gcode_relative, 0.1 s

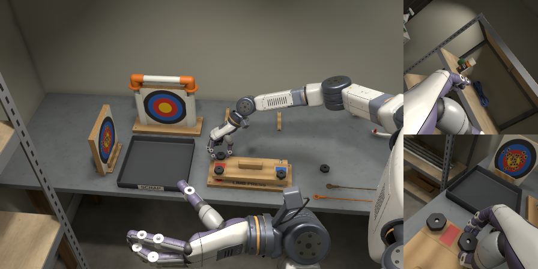R 657 -316 898, -11 27 -96, 93 38 0, 34, tips 15 22 125, 24 70 126, 6 71 126, -10 40 66, -21 39 59. L 498 405 1553, 96 -26 9, -26 -97 0, 96, tips 15 12 123, 21 -106 124, 4 -106 125, -13 -107 122, -28 -104 102. Base. Camera 279 735 2091, 28 -66 -70, -93 -36 -4

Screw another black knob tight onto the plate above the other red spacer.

T1 G91 G1 X0.0 Y-0.5 Z-0.3 A-0.1 B0.0 C-4.2 S17.6
T1 M100 (thumb) -0.2 -3.8 -0.9
T1 M100 (index) 0.1 4.6 0.2
T1 M100 (middle) 0.0 -2.9 0.0
